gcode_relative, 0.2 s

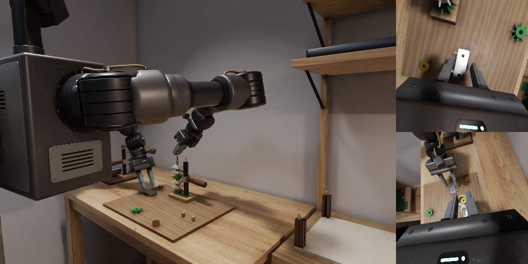R 606 -13 219, 12 70 -71, 99 -17 0, 19. L 565 130 58, -8 -42 -90, -98 17 0, 41. Base. Camera -258 -667 418, 84 53 -11, 53 -84 -2

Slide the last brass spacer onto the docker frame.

T1 G91 G1 X-0.3 Y0.5 Z-9.1 A0.0 B0.0 C0.0 S10.8
